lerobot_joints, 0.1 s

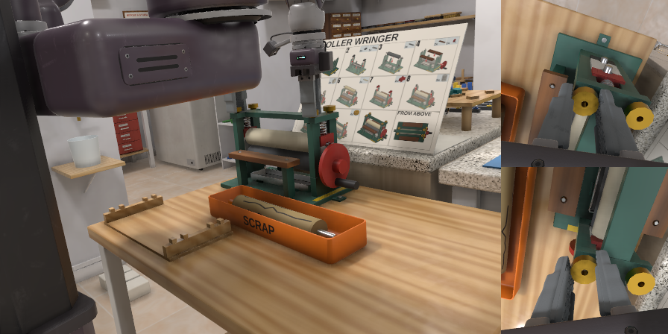R joints -18 35 32 80 1 33 93, 468 -55 200, 0 1 -100, 97 25 0, 25. L joints 0 39 29 75 0 37 -93, 511 190 200, -1 0 -100, 100 -5 -1, 25. Torso joints 867. Base. Camera -287 -520 324, 73 63 -26, 63 -77 -10
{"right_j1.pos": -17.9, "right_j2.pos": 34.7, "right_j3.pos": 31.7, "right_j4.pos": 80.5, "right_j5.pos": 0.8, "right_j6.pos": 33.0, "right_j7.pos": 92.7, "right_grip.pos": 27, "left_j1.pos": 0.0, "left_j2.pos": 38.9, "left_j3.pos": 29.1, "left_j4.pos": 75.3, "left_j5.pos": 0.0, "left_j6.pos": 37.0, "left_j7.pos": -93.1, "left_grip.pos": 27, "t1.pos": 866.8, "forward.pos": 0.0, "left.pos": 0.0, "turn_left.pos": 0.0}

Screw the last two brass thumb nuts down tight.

{"right_j1.pos": -17.9, "right_j2.pos": 34.6, "right_j3.pos": 31.8, "right_j4.pos": 80.6, "right_j5.pos": -0.2, "right_j6.pos": 32.9, "right_j7.pos": 98.4, "right_grip.pos": 0, "left_j1.pos": 0.2, "left_j2.pos": 38.9, "left_j3.pos": 29.1, "left_j4.pos": 75.3, "left_j5.pos": 0.0, "left_j6.pos": 37.1, "left_j7.pos": -98.0, "left_grip.pos": 0, "t1.pos": 866.8, "forward.pos": 0.0, "left.pos": 0.0, "turn_left.pos": 0.0}
